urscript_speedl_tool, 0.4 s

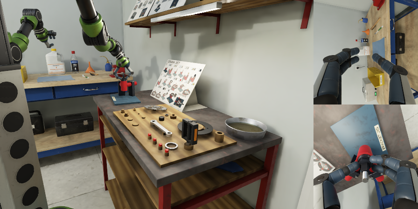R -226 232 1304, -2 100 1, -100 -2 0, 22, tips 0 -21 128, 12 16 129, -12 19 130. L -725 -18 1403, -4 30 95, 1 95 -30, 30, tips 0 24 145, 12 -23 146, -12 -23 146. Base. Camera 1223, 0 30 95, 100 -1 0

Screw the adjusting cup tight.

speedl(in_tool([0.001, 0.001, -0.004, 0.01, 0.00, 0.40]), a=5) # right
rq_move(200) # right
set_thumb([0.000, -0.020, 0.006]) # right
set_index([0.000, 0.010, 0.001]) # right
set_middle([0.000, 0.017, 0.004]) # right
speedl(in_tool([-0.001, 0.000, 0.001, 0.00, 0.00, 0.00]), a=5) # left
rq_move(194) # left
set_thumb([0.000, 0.000, 0.000]) # left
set_index([0.000, 0.000, 0.000]) # left
set_middle([0.000, 0.000, 0.000]) # left
set_base([0.000, 0.000, 0.000])
